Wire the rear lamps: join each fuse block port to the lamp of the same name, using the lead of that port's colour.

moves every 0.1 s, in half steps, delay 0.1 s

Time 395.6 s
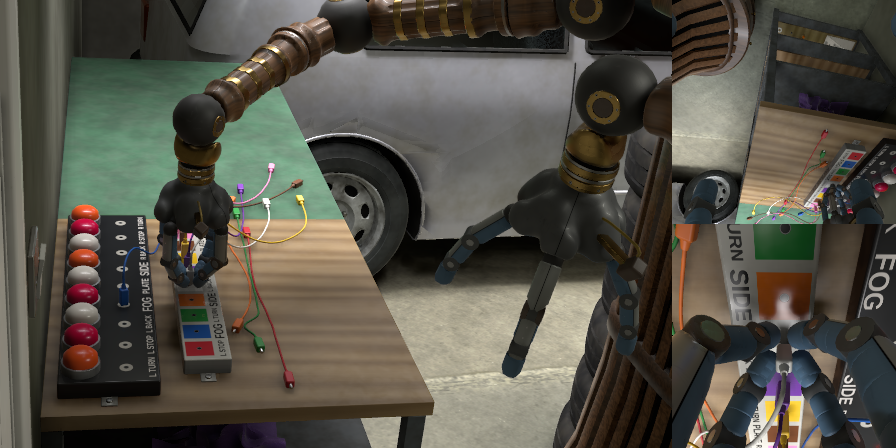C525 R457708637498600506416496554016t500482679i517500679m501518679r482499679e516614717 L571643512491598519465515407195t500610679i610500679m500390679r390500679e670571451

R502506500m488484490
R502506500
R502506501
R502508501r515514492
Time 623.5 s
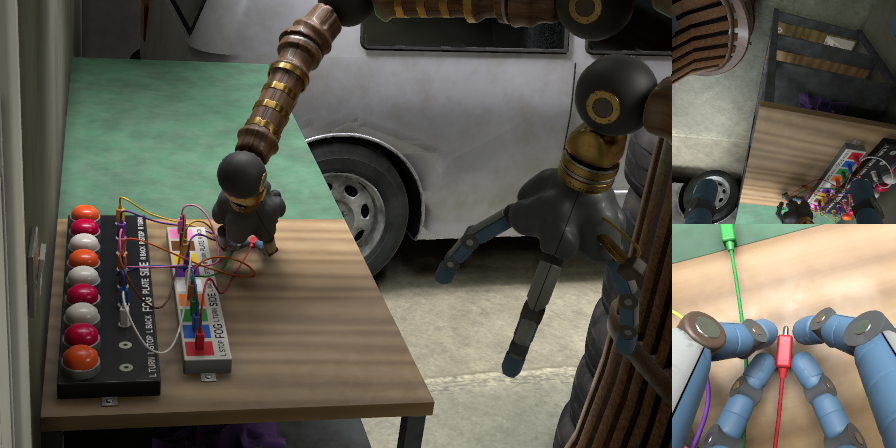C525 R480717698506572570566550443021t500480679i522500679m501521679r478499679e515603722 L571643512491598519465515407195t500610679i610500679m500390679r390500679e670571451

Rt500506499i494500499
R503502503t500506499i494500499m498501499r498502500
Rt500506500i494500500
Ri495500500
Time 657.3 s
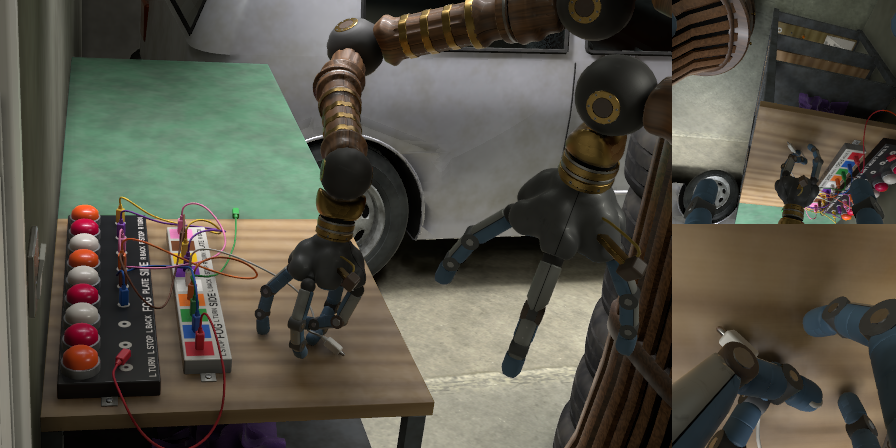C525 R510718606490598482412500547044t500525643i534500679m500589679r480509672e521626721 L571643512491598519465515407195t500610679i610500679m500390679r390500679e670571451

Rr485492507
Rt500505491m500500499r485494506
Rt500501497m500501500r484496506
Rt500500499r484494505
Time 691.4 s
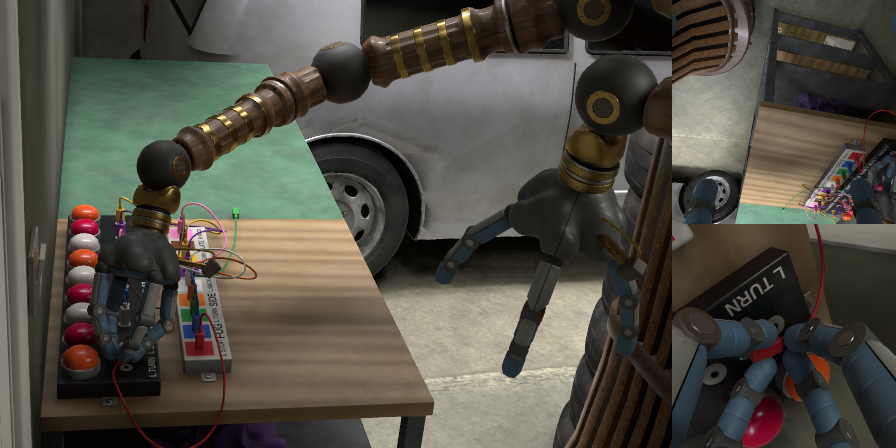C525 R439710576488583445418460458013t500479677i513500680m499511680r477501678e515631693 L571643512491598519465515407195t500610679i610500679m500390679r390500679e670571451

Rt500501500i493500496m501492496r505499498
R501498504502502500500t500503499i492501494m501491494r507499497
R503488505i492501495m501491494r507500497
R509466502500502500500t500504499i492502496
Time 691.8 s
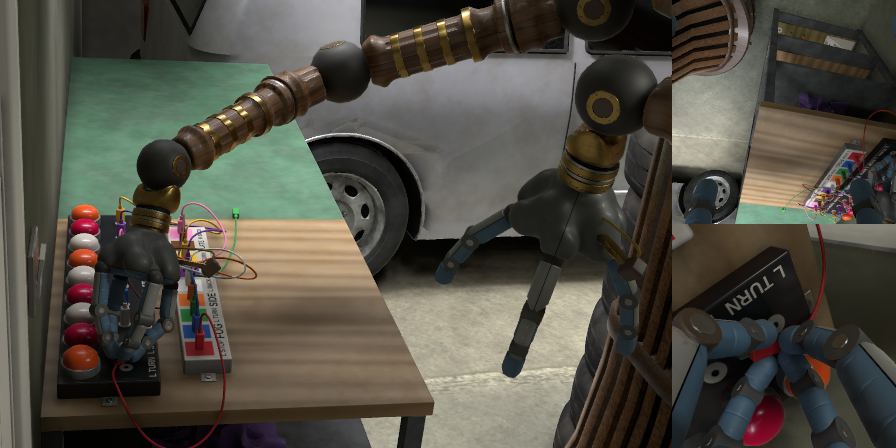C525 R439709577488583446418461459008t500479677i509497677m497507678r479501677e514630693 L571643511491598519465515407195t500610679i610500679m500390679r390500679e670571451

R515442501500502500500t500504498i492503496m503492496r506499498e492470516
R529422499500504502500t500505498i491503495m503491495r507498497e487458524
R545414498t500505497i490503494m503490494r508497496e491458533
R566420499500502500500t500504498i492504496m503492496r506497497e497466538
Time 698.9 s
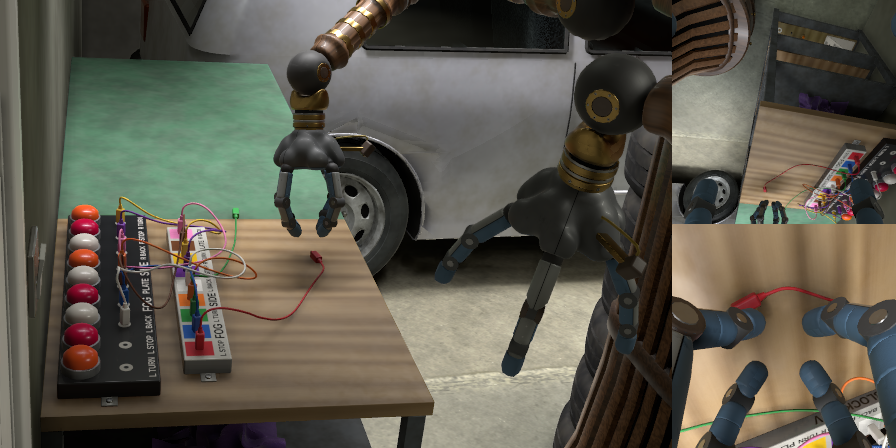C525 R506702684512596473436487424047t500466679i533500679m500533679r466500679e559589773 L571642512491598519465515407195t500610679i610500679m500390679r390500679e670571451

R493488479516468490500e422476449
R493492479517470492500
R495496479517470492500
R495498479517468492500
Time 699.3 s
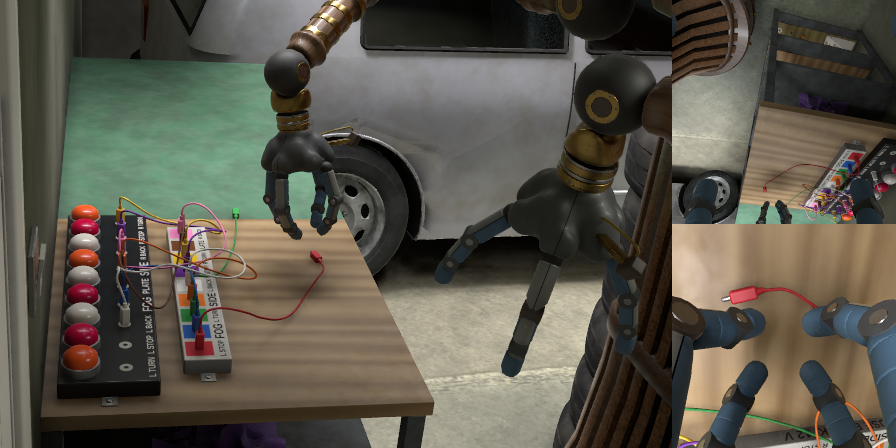C525 R504701680523597489455500411047t500466679i533500679m500533679r466500679e544585762 L571643512491598519465515407195t500610679i610500679m500390679r390500679e670571451

R495504479517468492500
R493506481517468492500
R494506485517468492500e441492434
R497508486517468492500
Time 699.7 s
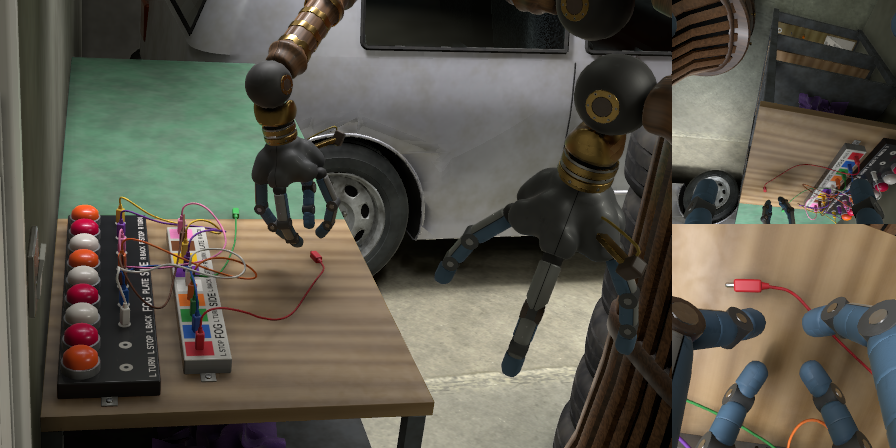C525 R503702676530595507479514403047t500466679i533500679m500533679r466500679e530584749 L571643512491598519465515407195t500610679i610500679m500390679r390500679e670571451

R499508488517470494500
R499510488515470494500
R500508490515468492500
R501508494517468492500
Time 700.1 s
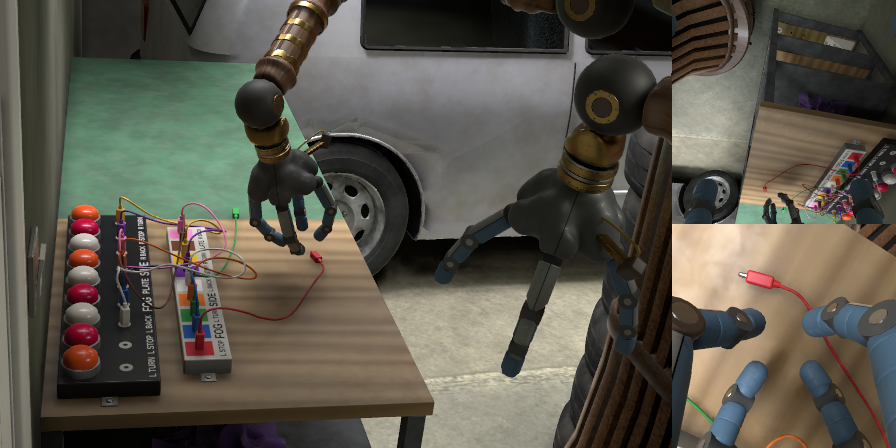C525 R502704674531592525503525403047t500466679i533500679m500533679r466500679e521584735 L571643512491598519465515407195t500610679i610500679m500390679r390500679e670570451

R501506496517468492500e463498433
R501506496517468492500
R501506498517470494500
R501504498515472494500
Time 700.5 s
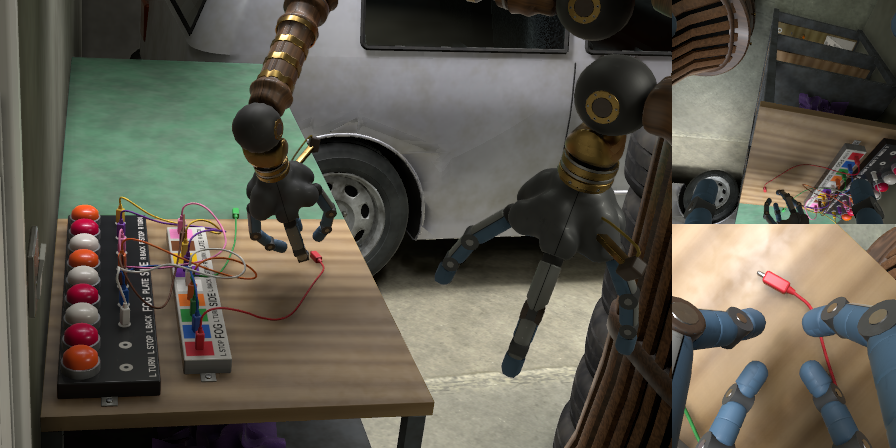C525 R502705673529585544527536411047t500466679i533500679m500533679r466500679e514584722 L571643512491598519465515407195t500610679i610500679m500390679r390500679e670571451

R504502499511478495500
R504502501505486497500
hold
R501500504
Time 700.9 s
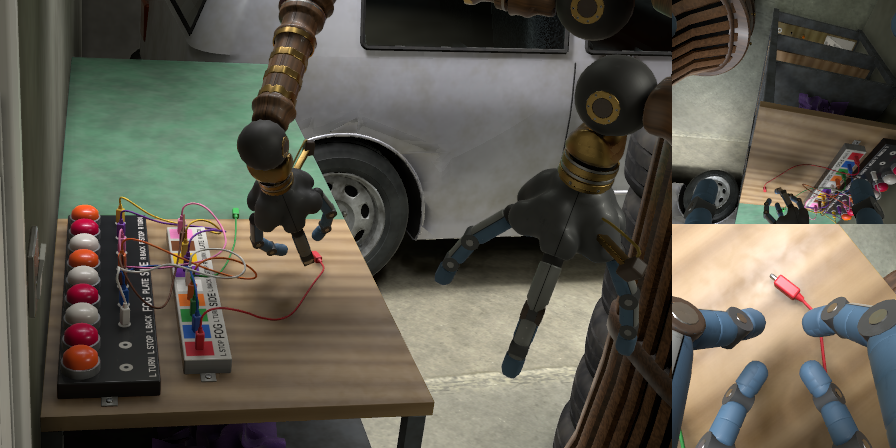C525 R502706673526582551539540417047t500466679i533500679m500533679r466500679e511585717 L571643511491598519465515407195t500610679i610500679m500390679r390500679e670571451

hold
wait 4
R503500503
hold
hold
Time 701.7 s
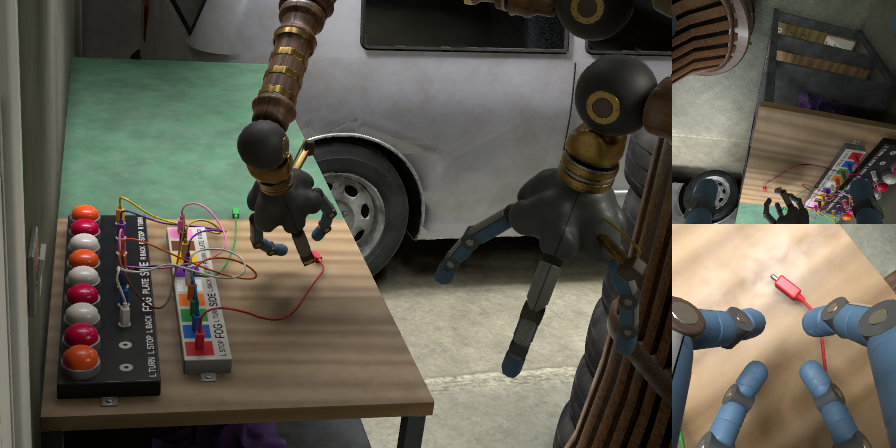C525 R502706674526582551538540417047t500466679i533500679m500533679r466500679e511585717 L571643512491598519465515407195t500610679i610500679m500390679r390500679e670571451

hold
R502494501502490501500
R502490501504482501500
R508484500504474499500e492478475
R516480498504468499500
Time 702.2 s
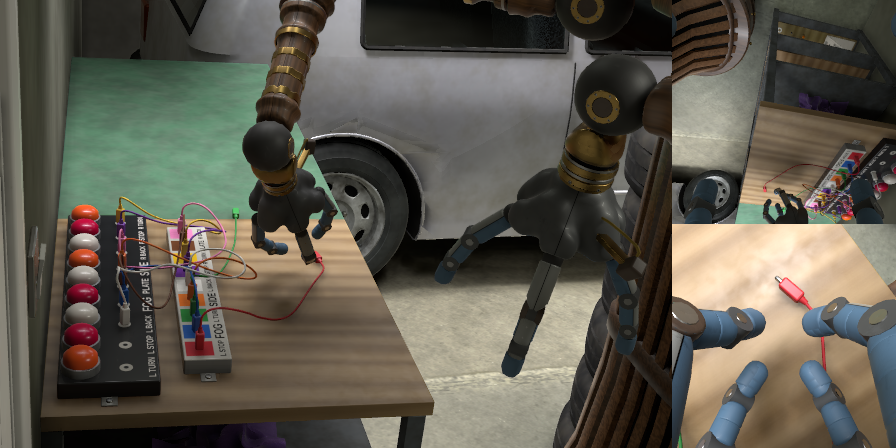C525 R502705674521581555546541421047t500466679i533500679m500533679r466500679e511582714 L571643512491598519465515407195t500610679i610500679m500390679r390500679e670571451

R526482498506466499500
R536488497506468499500
R540492497504468501500
R540496497504466501500
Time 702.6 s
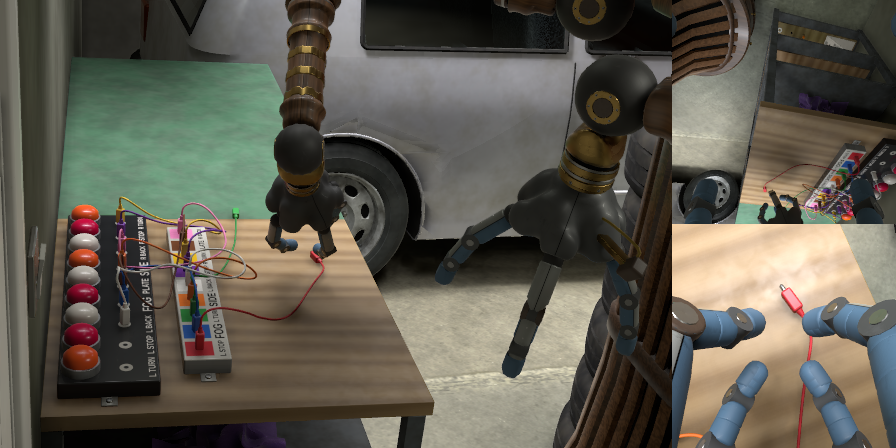C525 R508701673506579561564544437047t500466679i533500679m500533679r466500679e509579709 L571643511491598519465515407195t500610679i610500679m500390679r390500679e670571451

R540502497504466499500
R540504497504468499500e491500463
R540506497506468501500
R536510497506466501500
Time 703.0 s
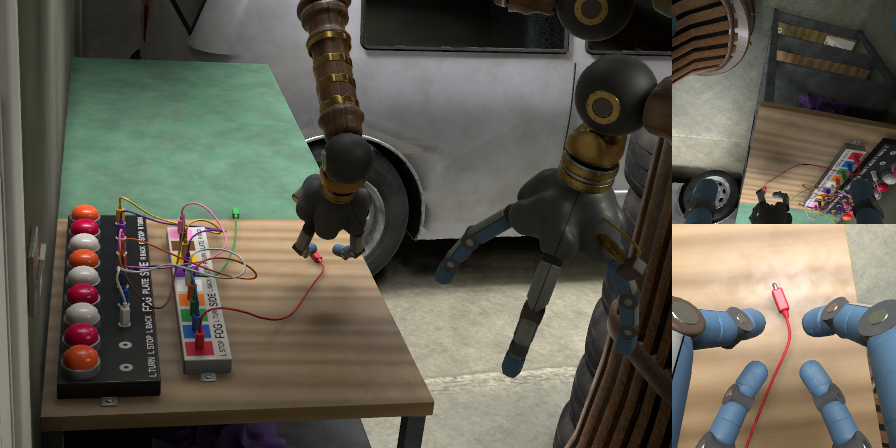C525 R516702672490577563578546457047t500466679i533500679m500533679r466500679e507578702 L571643512491598519465515407195t500610679i610500679m500390679r390500679e670571451

R527514500504468501500
R515518501502470501500
R507516502502476501500
R503510503502484501500e499520494
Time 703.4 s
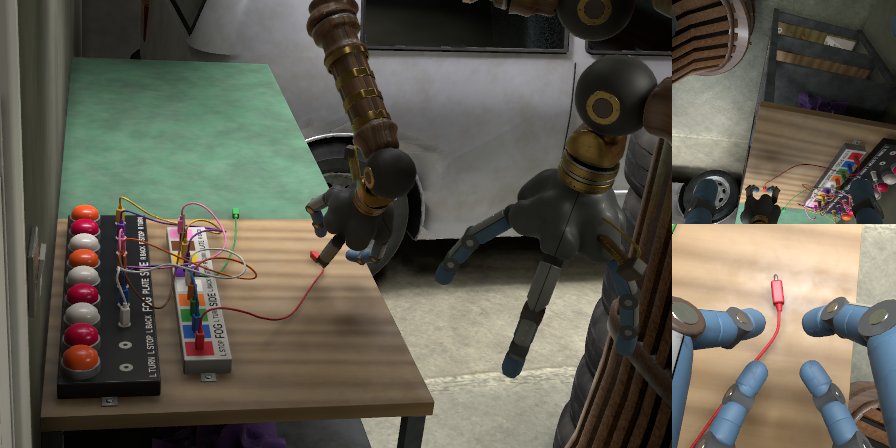C525 R520705671474575561585547478047t500466679i533500679m500533679r466500679e506581696 L571643511491598519465515407195t500610679i610500679m500390679r390500679e670571451

R502502501502492500500e501518504
hold
hold
hold
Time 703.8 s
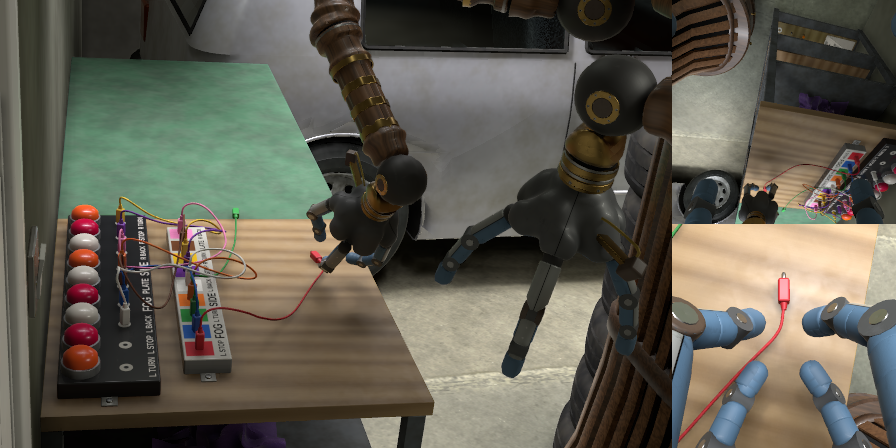C525 R520706671471574561586548483047t500466679i533500679m500533679r466500679e506583697 L571643512491598519465515407195t500610679i610500679m500390679r390500679e670571451

R487512532500500502500t500502500i497500500m500497500r503500500e505508530
R474526562503498503500t500505500i495500500m500495500r505500500e513528565 Le493502498
R468532573505498503500i495500500m500495500r505500500e516530566
R471532569505500503500t500505500i494500500m500495500r505500500e516528560
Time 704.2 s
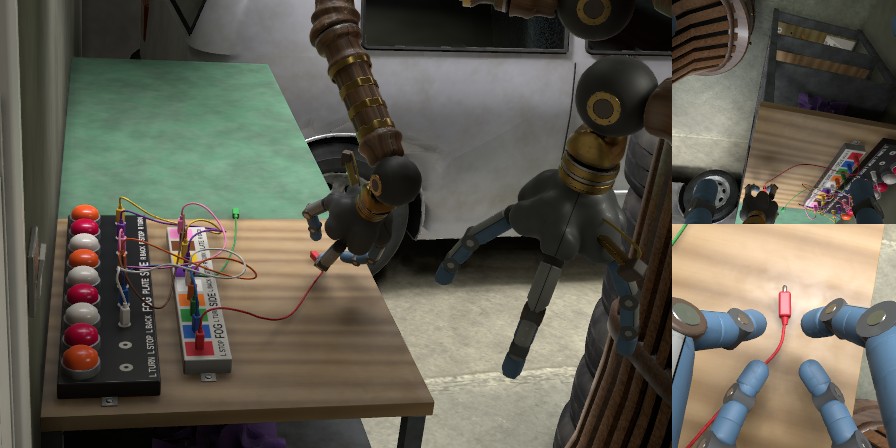C525 R516709679470572562586549484041t500470679i530500679m500530679r469500679e508587707 L571643511491598519465515407195t500610679i610500679m500390679r390500679e670571451

R479532550t500505500i494500500m500495500r505500500e519540553
R489528529t500505500i494500500m500495500r505500500e514532540
R495522514t500505500i494500500m500494500r506500500
R499512504t500505500i494500500m500494500r506500500
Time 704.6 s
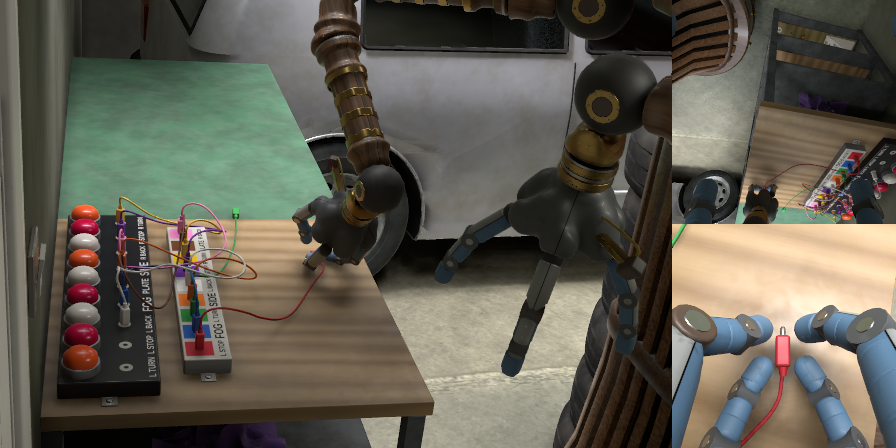C525 R511716688470571563585550485029t500476679i524500679m500525679r475500679e511594715 L571643512491598519465515407195t500610679i610500679m500390679r390500679e670572451

R502506501t500505500i494500499m500495500r505500500
R503506503t500505500i494500499m499500500r500501500
R501504504t500505500i494500500
Rt500505500i495500500
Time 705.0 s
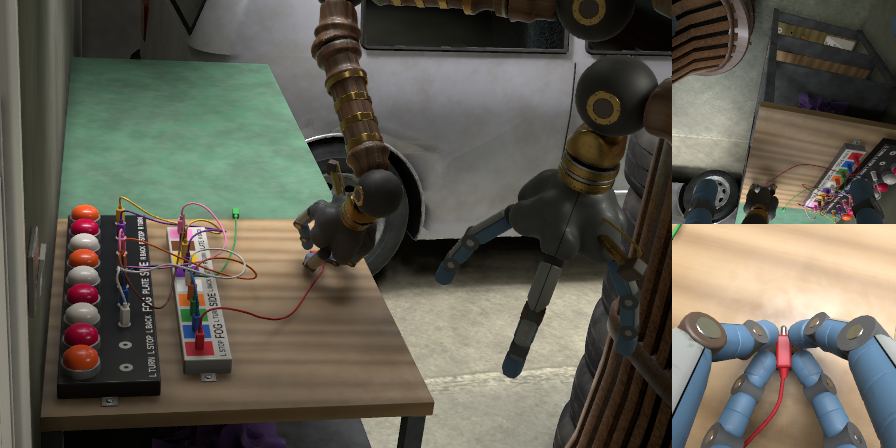C525 R511717688469571563585550485018t500482679i517500679m502519679r480498679e511594715 L571643511491598519465515407195t500610679i610500679m500390679r390500679e670571451

Rt500505500i495500500
Rt500505500i494500500
Rt500505500i494500500
Rt500506500i494500500
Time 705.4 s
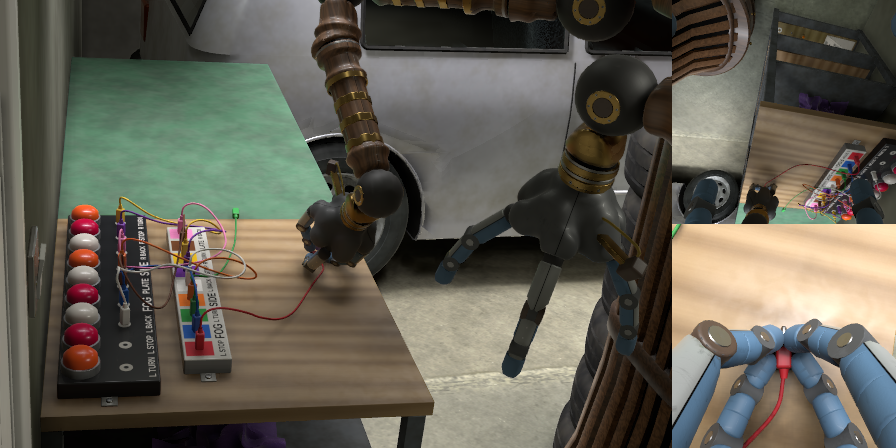C525 R511717688469571563585550485012t500487679i512500680m502520678r480498678e511594715 L571643511491598519465515407195t500610679i610500679m500390679r390500679e670571451

Rt500506500i495499499
R501500504498502500500t500504499i497499498m498501501r499502501
R500492502496510499500t500499499i501498498m498500501r500502501
R502480500493520496500t500492500i505498498m498498501r502502501
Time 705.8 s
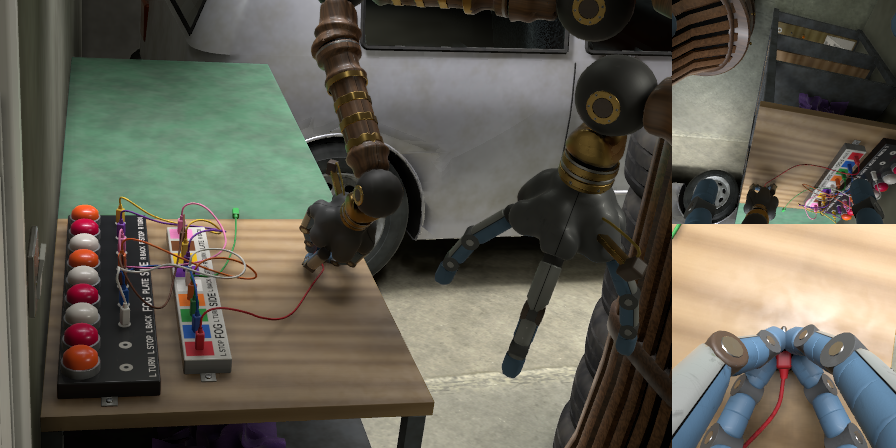C525 R511717688470572563585550484010t500490681i511502681m501520679r479499679e512594716 L571643511491598519465515407195t500610679i610500679m500390679r390500679e670571451

R501460496488528495500t500490500i507498498
R502446489485532495500t500495499m499496499r504501499
R502436483485534497500m499496498r504501498
R503434479485534497500r505501498
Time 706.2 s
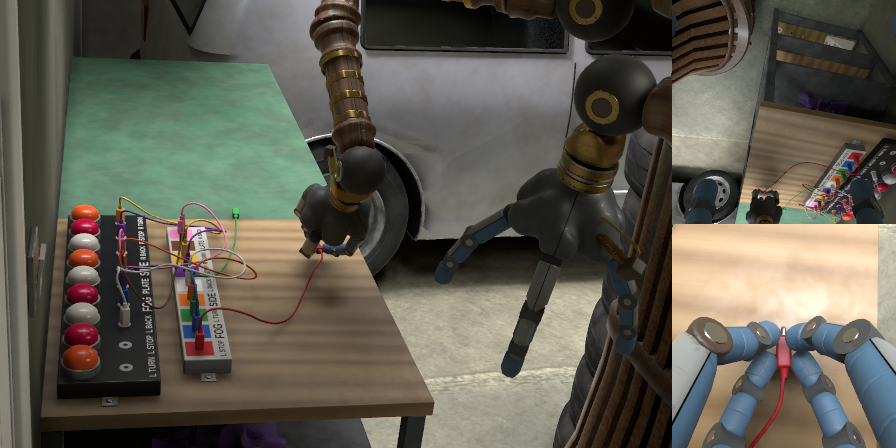C525 R512708686486578561581544461018t500482680i517500678m501520680r479499680e515586725 L571643512491598519465515407195t500610679i610500679m500390679r390500679e670571451

R503434470485534497500m498496498
R504438464485534497500m497496498r505502498e511470522
R502442458485532499500
R501446454486534501500m497495498r505503498
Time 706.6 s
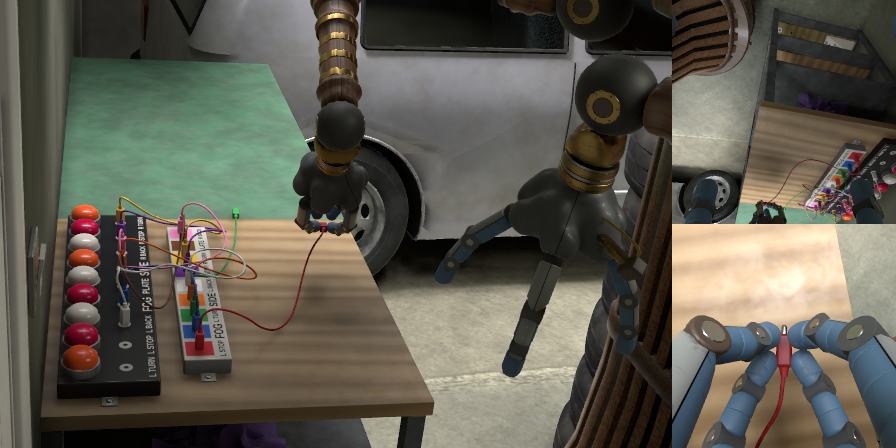C525 R513694678502585553568538437017t500483679i518500679m502519680r481498680e518580731 L571643512491598519465515407195t500610679i610500679m500390679r390500679e670571451

R500452451484534502500m496495498
R500456447484532502500r506504498
R499460445486532503500m496495497r506504497
R498464441487534505500e497498495
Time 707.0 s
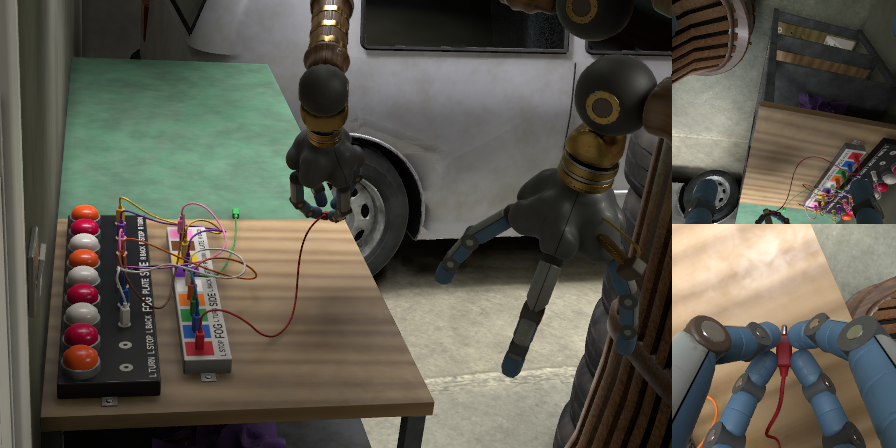C525 R513684666512590541550531419017t500483679i518500679m502519680r481499680e519579732 L571643512491598519465515407195t500610679i610500679m500390679r390500679e670571451

R496468439485534506500m495494497e496498491 Le494494499
R493470438485534506500
R491472438485532508500r506505496
R491478438485532508500m494493497
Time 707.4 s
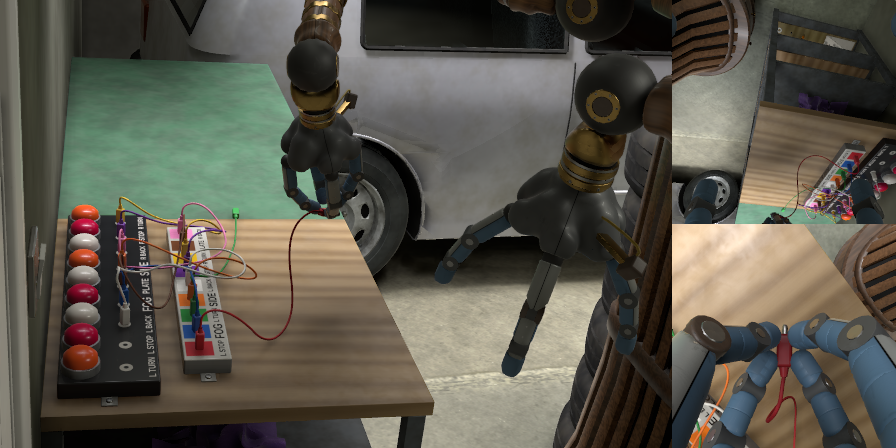C525 R512677654516594530528525407016t500483679i518500679m502519679r481498679e518578730 L571642511491598519465515407195t500610679i610500679m500390679r390500679e670570451

R487478437488532509500e489504480
R485480438488532509500r507506497e488500476
R481482437488534511500m494493497
R477484438488534511500
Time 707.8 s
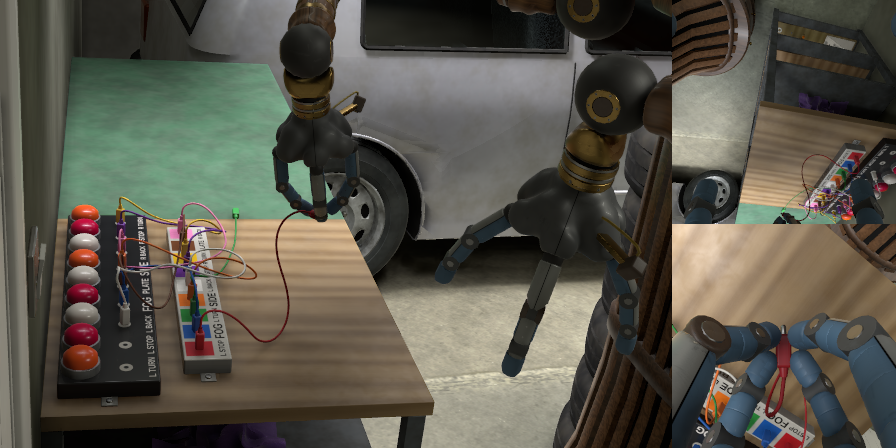C525 R508672637515598516500516401016t500483679i518500679m501519679r481499679e515580725 L571643511491598519465515407195t500610679i610500679m500390679r390500679e670570451

R475484438489532513500m494492496r508506496
R471488441489532513500m493492496
R470490441491532514500r509507496e487500470
R466492444491532514500e487492462
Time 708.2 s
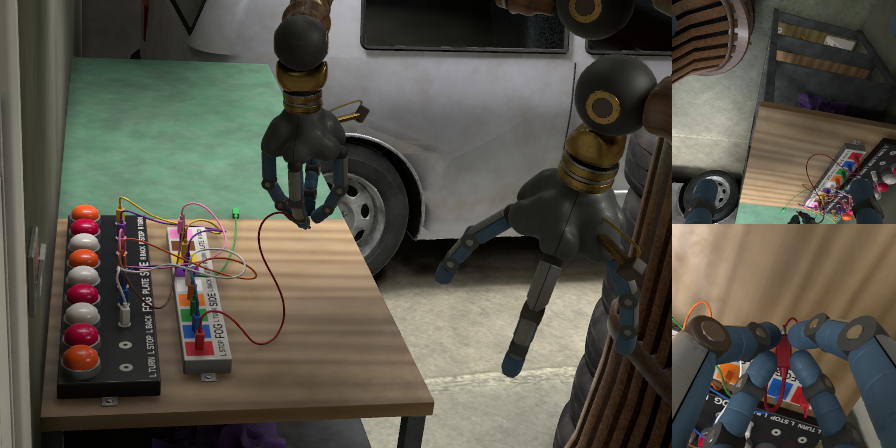C525 R501670623509599506474508404016t500483679i518500679m501519680r481499679e513580719 L571643512491598519465515407195t500610679i610500679m500390679r390500679e670570451

R462494443493532514500m493491495e484498461
R458496446494534516500r510507495e486504460
R455498449494534516500e486502458
R454504453495532515500e487504454
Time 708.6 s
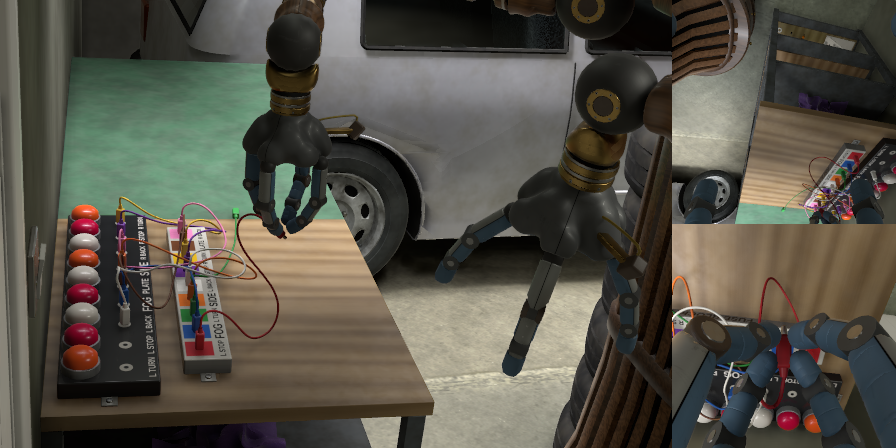C525 R492669610498600500450500413016t500483679i518500679m501519679r481499680e509580710 L571643511491598519465515407195t500610679i610500679m500390679r390500679e670571451

R449502457496532517500e486500452
R449510459498532517500m493490494r511508494e487506447
R446508462498532517500e486504444
R444514464500532516500m492490494e488510443
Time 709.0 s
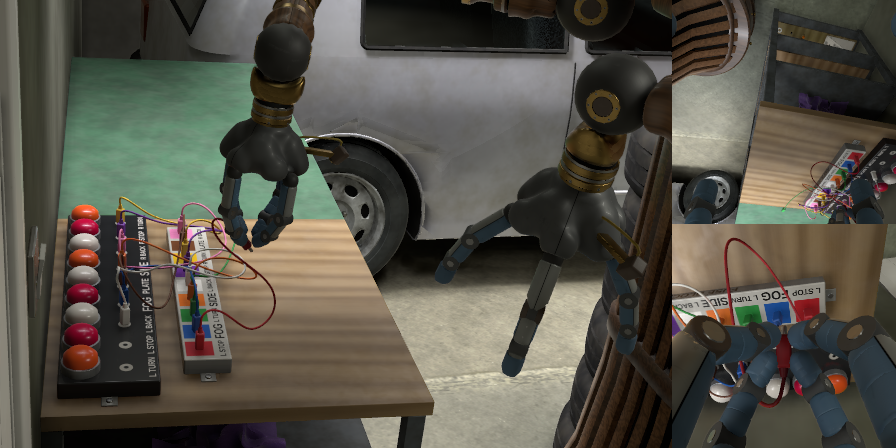C525 R480670600487599501431492428016t500483679i518500679m501519679r481499679e506580699 L571643512491598519465515407195t500610679i610500679m500390679r390500679e670570451

R443516466500532518500r511508494e490510441
R444526472502532518500e491518438
R443522475504534518500m492489495e492516434
R443528477504534516500r512509494e495518429 Le493506498
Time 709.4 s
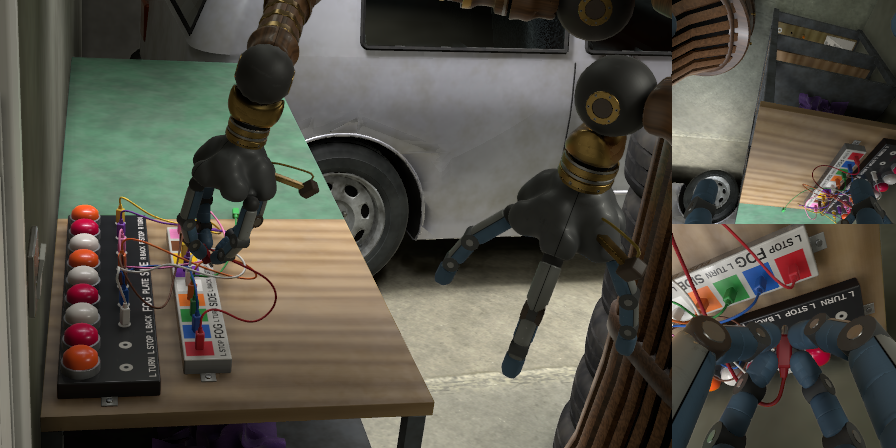C525 R466674592476597507417483448016t500483679i518500679m501519679r481499679e504583685 L571643511491598519465515407195t500610679i610500679m500390679r390500679e670570451

R443536479504532516500e497522427
R446540482506532517500m491488494
R447540486508532517500
R452550489508532515500r512509493
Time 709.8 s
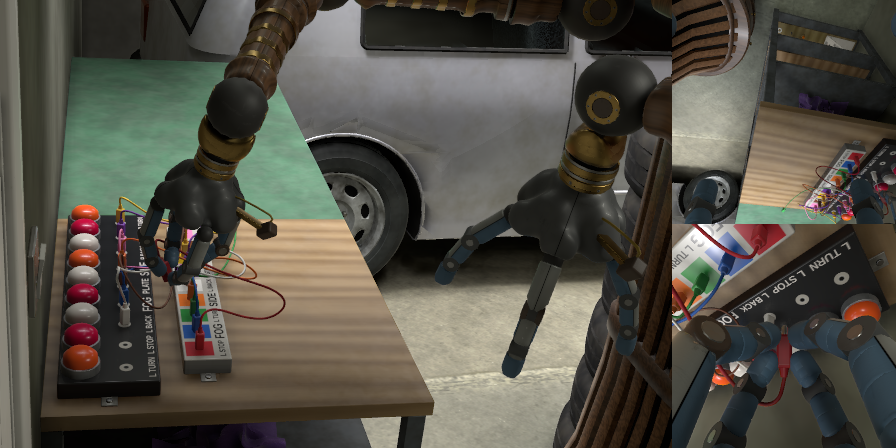C525 R453682587469594518408476469017t500483679i518500679m501519679r481499679e504588670 L571643511491598519465515407195t500610679i610500679m500390679r390500679e670571451

R457556492508532515500
R464560494510532514500m491487493e518550411
R472562494512532514500r513510493e526548403
R481560496512532514500
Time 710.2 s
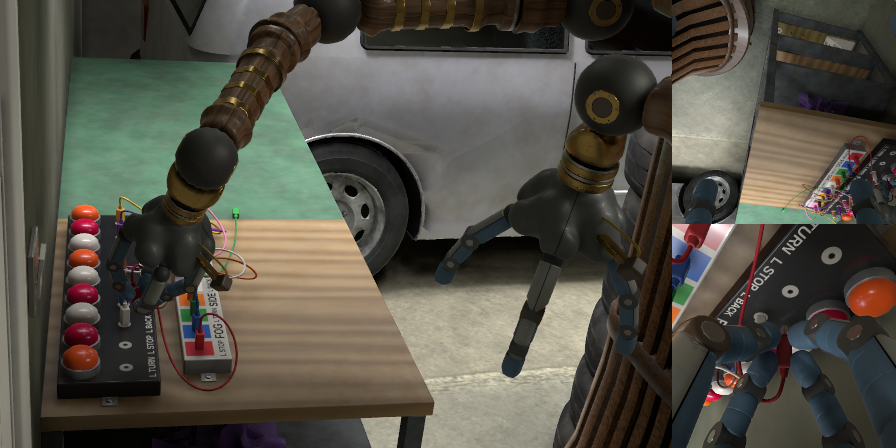C525 R444693585467590530406469488016t500483679i518500679m501519679r481499679e506596656 L571643512491598519465515407195t500610679i610500679m500390679r390500679e670571451

R489554498511532512500
R497544503511528510500
R499528504510520508500m490486492
R501514504505512505500r513510492
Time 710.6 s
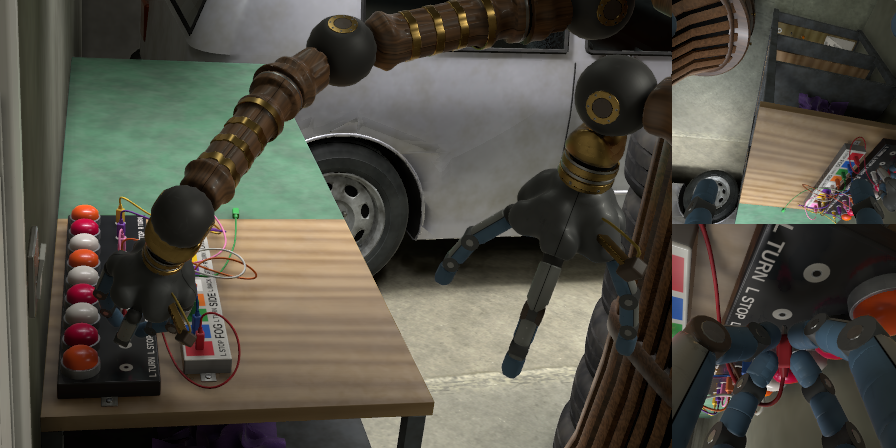C525 R441705585470583546408462510016t500483679i518500679m501519679r481499679e515609634 L571643511491598519465515407195t500610679i610500679m500390679r390500679e670570451

R503504503503504503500
R503500505m490486492r514510492
hold
Rr514511492
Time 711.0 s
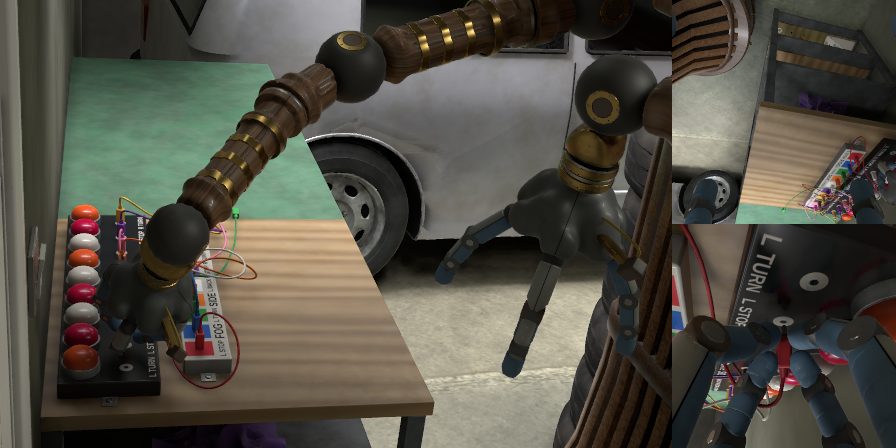C525 R441706585470582549409460512016t500483679i518500679m501519679r481499679e516610632 L571643512491598519465515407195t500610679i610500679m500390679r390500679e670570451

hold
Rm489485492
R505496503
R505496503
Rr515511492
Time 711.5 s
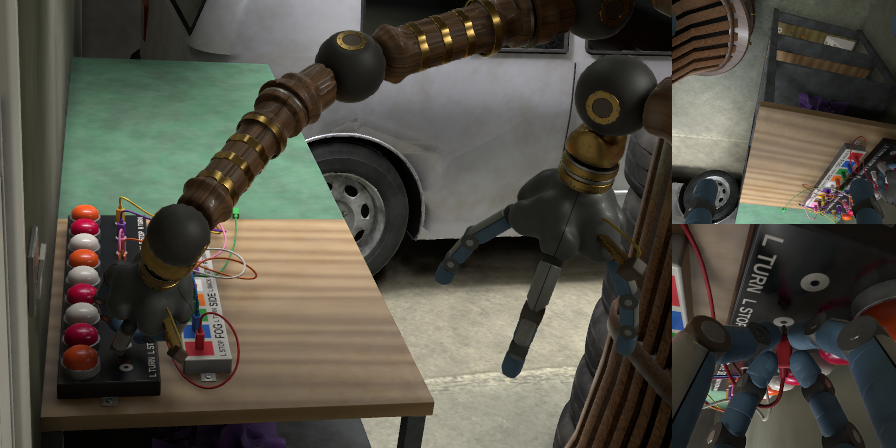C525 R441706585470582549409460512016t500483679i518500679m501519679r481499679e516610632 L571643511491598519465515407195t500610679i610500679m500390679r390500679e670570451

Rm489485491
hold
Rm489484491r515512492
R501500506
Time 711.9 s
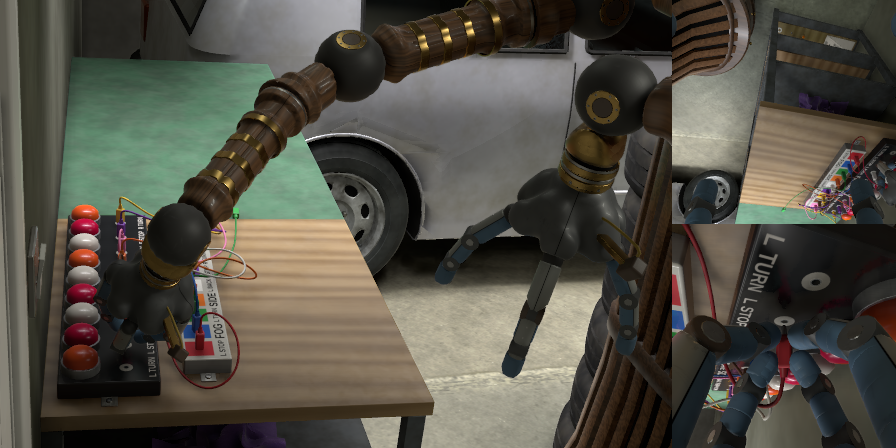C525 R441706585470582549409460512016t500483679i518500679m501518679r481499679e516610632 L571643511491598519465515407195t500610679i610500679m500390679r390500679e670570451

R498504509498502500500r516512491
R498506511m488484491
R498504511
R500504508
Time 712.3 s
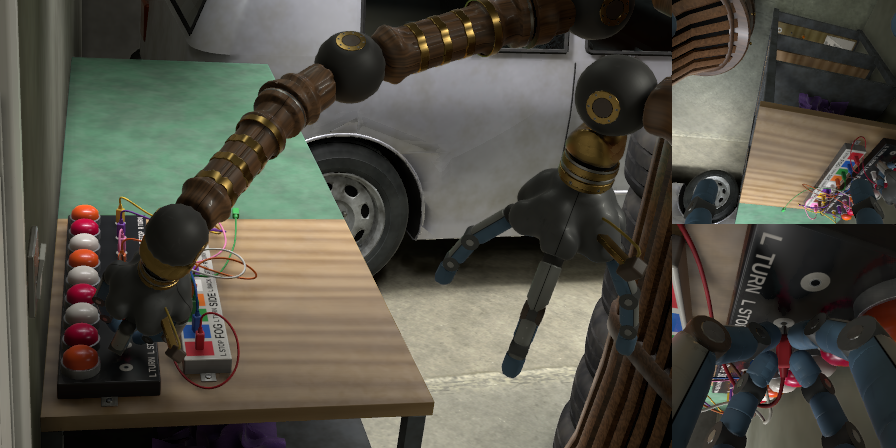C525 R440707586470582549409460513016t500483679i518500679m501519679r481499679e516611633 L571643511491598519465515407195t500610679i610500679m500390679r390500679e670570451

R500504508
R501504506
R501504504r517512490
R502502501498498499500m488483490
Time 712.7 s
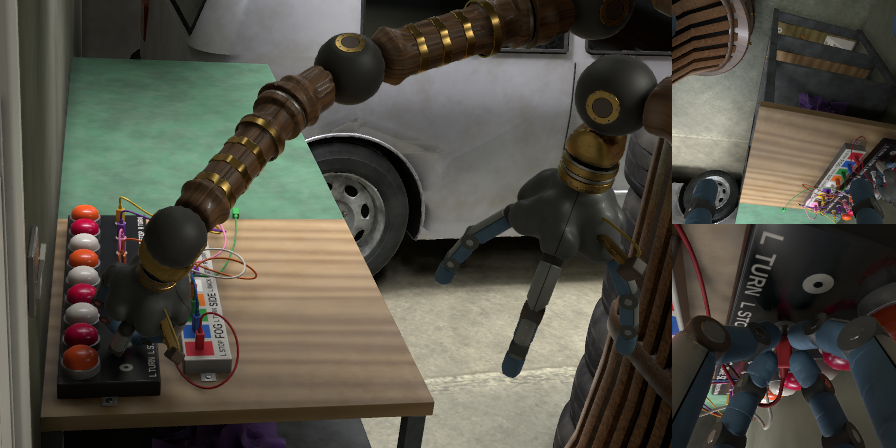C525 R440709587470582549409460513016t500483679i518500679m500519679r481499679e516612633 L571643511491598519465515407195t500610679i610500679m500390679r390500679e670570451

R504502501493500496500r517513490
R506500499486500493500
R507500496483500490500
R506500499478500487500
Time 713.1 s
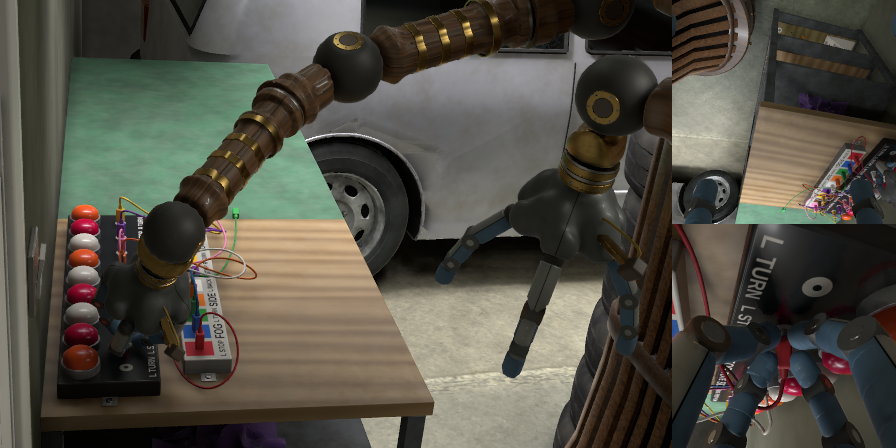C525 R441709586473586543408464515016t500483679i518500679m500519679r481500679e514611638 L571643511491598519465515407195t500610679i610500679m500390679r390500679e670571451

R503498503473500484500r518512490e480492544
R499496506471500482500m487482489
R499496506473500482500r518512489
R500494508473500482500
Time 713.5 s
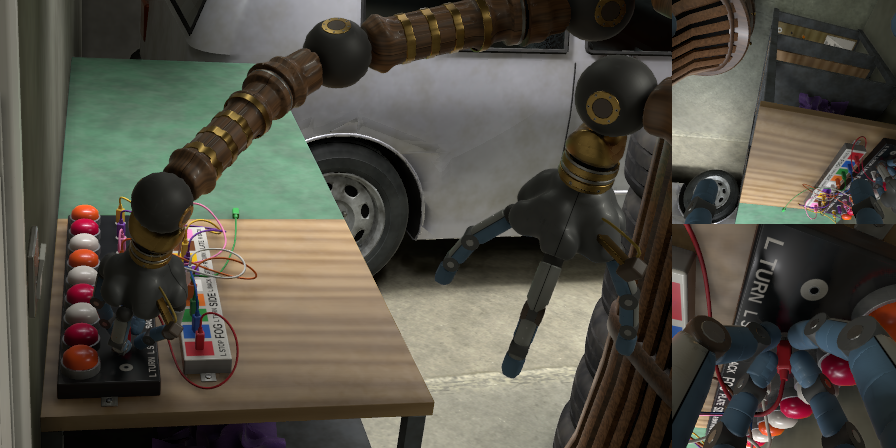C525 R441709585484595527405478520016t500483679i518500679m500519679r481500679e510609649 L571643512491598519465515407195t500610679i610500679m500390679r390500679e670571451

R501496506472500484500m487482489
R499496506474500486500m487481489r519512489
R499496506478500487500
R501498504486500491500
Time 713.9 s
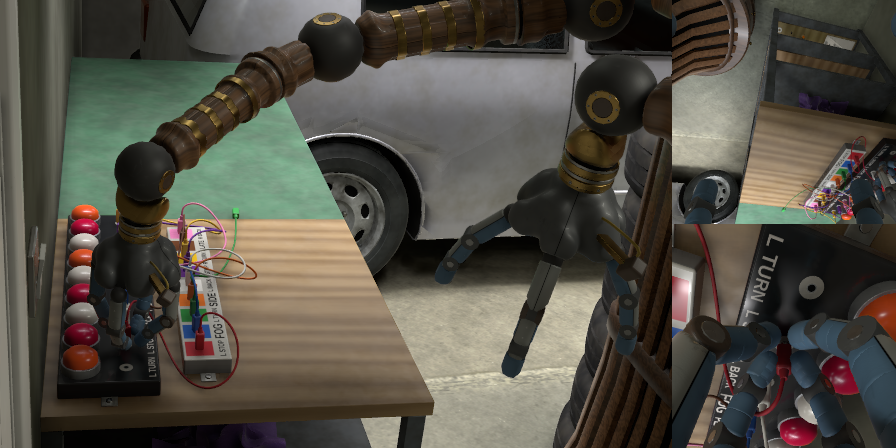C525 R441708586493599511403491523016t500483679i518500679m500519679r481500679e508610658 L571643512491598519465515407195t500610679i610500679m500390679r390500679e670571451

hold
Rr519512488
hold
Rr520512488
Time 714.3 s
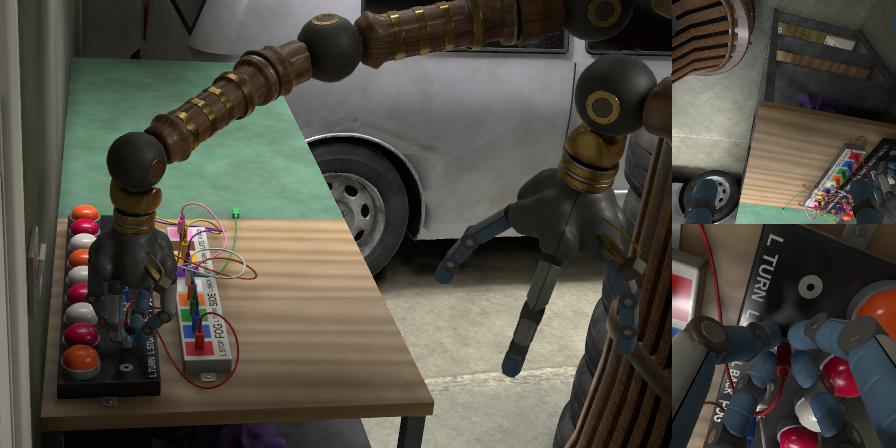C525 R441708586497600505403496523016t500483679i518500679m500519679r481500679e508611661 L571643511491598519465515407195t500610679i610500679m500390679r390500679e670571451

Rm487480488
R503500503
R503500505
R502502508r520512488
